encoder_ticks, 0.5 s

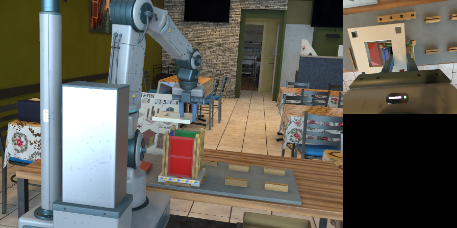R joints -6 -7 -27 123 3 48 -21, 420 -133 242, 27 -1 -96, -4 -100 0, 35. Torso joints 491. Base. Camera -994 -339 504, 97 18 -17, 20 -98 5
1983,1973,1739,3447,2083,2597,1809,35,491,0,0,2048

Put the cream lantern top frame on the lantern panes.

2019,1966,1667,3485,2105,2574,1672,28,491,0,0,2048
